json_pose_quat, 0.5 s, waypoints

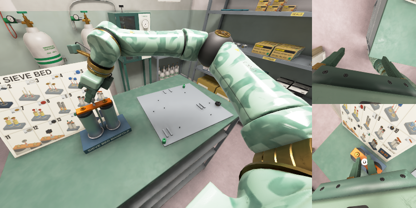R 563 -36 218, 33 44 -84, 80 -61 0, 18. L 409 407 232, 0 0 -100, 0 -100 0, 110. Base. Head -34 40. Camera 162 -48 460, 63 -43 -65, -56 -83 0
{"right": {"position": [0.563, -0.036, 0.218], "rotation": [0.128, -0.859, -0.426, -0.254], "gripper": 0.018}, "left": {"position": [0.409, 0.407, 0.232], "rotation": [0.000, 1.000, 0.000, -0.001], "gripper": 0.110}, "base": [0.000, 0.000, 0.000], "head": [-0.598, 0.701]}

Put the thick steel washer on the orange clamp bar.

{"right": {"position": [0.563, -0.036, 0.207], "rotation": [0.127, -0.860, -0.425, -0.254], "gripper": 0.000}, "left": {"position": [0.409, 0.406, 0.232]}, "head": [-0.596, 0.701]}
